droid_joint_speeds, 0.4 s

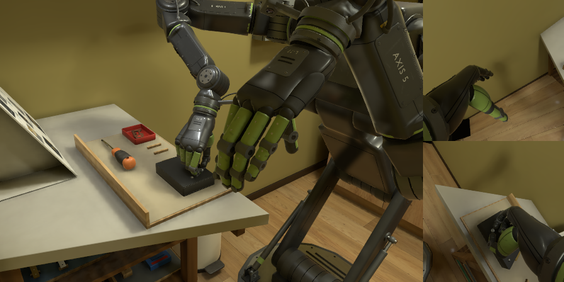R joints 99 42 -124 125 -142 48 -101, 416 -100 32, -1 -1 -100, 87 48 -1, 4, tips 18 33 106, 19 61 108, 7 43 73, -10 40 63, -22 39 57. L joints 63 23 -18 98 31 -115 22, 558 225 265, 0 0 -100, -100 0 0, 96, tips 15 12 123, 21 -106 124, 4 -106 125, -13 -107 122, -28 -104 102. Torso joints 401. Base. Camera 833 482 470, -55 -71 -44, -80 60 2

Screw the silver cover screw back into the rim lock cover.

[0.35, -0.09, -0.44, -0.25, 0.58, -0.96, -1.15, 0.96, 0.000, 0.000, 0.000, 0.000, 0.000, 0.000, 0.000, 0.000, 0.002, 0.000, 0.000, 0.003, 0.000, 0.000, 0.000, 0.00, 0.00, 0.00, 0.00, 0.00, 0.00, 0.00, 0.00, 0.000, 0.000, 0.000, 0.000, 0.000, 0.000, 0.000, 0.000, 0.000, 0.000, 0.000, 0.000, 0.000, 0.000, 0.000, 0.000, 0.000, 0.000, 0.000]
